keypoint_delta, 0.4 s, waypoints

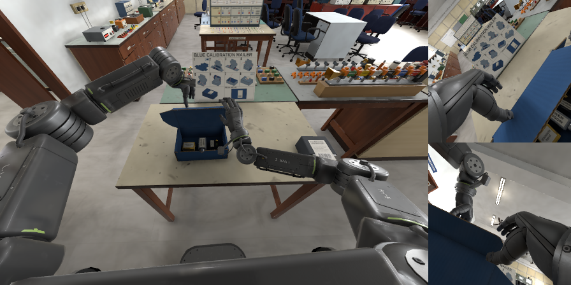R 29 341 453, -42 21 88, 2 -97 24, 48, tips 13 9 104, 18 71 105, 3 69 105, -11 69 102, -23 71 92. L -103 346 519, 0 100 0, -24 0 -97, 48, tips 13 -9 105, 18 -69 105, 3 -70 105, -11 -70 102, -23 -72 92. Base. Head -4 50. Camera 592, 0 77 64, 100 0 0

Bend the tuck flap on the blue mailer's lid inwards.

R570504515449510457492526497t500499500i500499500m500501500r500501500l500501500 L504536502490500498509499502t500500499i500500500m500500500r500500500l500501500 B500500500
